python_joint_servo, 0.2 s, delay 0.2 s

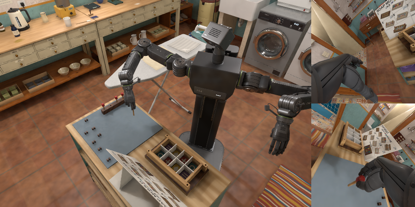R joints 76 116 -82 122 114 -51 -38, 329 -431 1000, -1 -1 -100, 82 58 -1, 14, tips 13 26 105, 20 52 105, 6 53 105, -8 36 47, -18 35 43. L joints 148 90 -125 129 81 -80 40, 418 342 1118, 0 0 -100, -100 0 0, 81, tips 13 10 103, 18 -89 104, 3 -90 105, -11 -90 102, -24 -88 86. Torso joints 727. Base. Camera 1138 77 1936, -66 -29 -70, -38 93 -2
right.servo_j([1.318, 2.021, -1.439, 2.127, 1.988, -0.890, -0.659])
right.gripper.move(0.014)
right.move_thumb(0.013, 0.026, 0.105)
right.move_index(0.020, 0.052, 0.105)
right.move_middle(0.006, 0.053, 0.105)
right.move_ring(-0.008, 0.036, 0.047)
right.move_little(-0.018, 0.035, 0.043)
left.servo_j([2.580, 1.570, -2.173, 2.259, 1.416, -1.389, 0.703])
left.gripper.move(0.081)
left.move_thumb(0.013, 0.010, 0.103)
left.move_index(0.018, -0.089, 0.104)
left.move_middle(0.003, -0.090, 0.105)
left.move_ring(-0.011, -0.090, 0.102)
left.move_little(-0.024, -0.088, 0.086)
torso.move(0.727)
base.move(0.000, 0.000, 0.000)

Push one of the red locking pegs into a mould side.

right.servo_j([1.241, 1.806, -1.320, 2.384, 1.616, -0.814, -0.060])
right.gripper.move(0.000)
right.move_thumb(0.014, 0.035, 0.102)
right.move_index(0.019, 0.048, 0.104)
right.move_middle(0.005, 0.048, 0.104)
right.move_ring(-0.009, 0.036, 0.048)
left.servo_j([2.582, 1.568, -2.171, 2.257, 1.420, -1.391, 0.703])
torso.move(0.725)
